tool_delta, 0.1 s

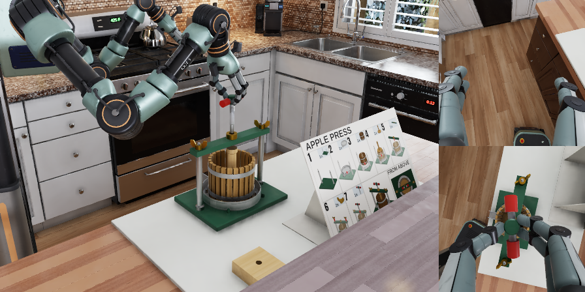R 33 399 1199, 22 92 31, 81 0 -59, 16, tips 0 -18 145, 12 15 146, -12 14 146. L -126 380 1783, 62 74 26, 36 3 -93, 126, tips 0 75 145, 12 -74 147, -12 -74 147. Base. Camera 746, 0 42 91, 100 0 0

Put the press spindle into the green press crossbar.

R498501506500500500485t500510496i500492497m500492497 L500500500i500500500m500500500 B500500500
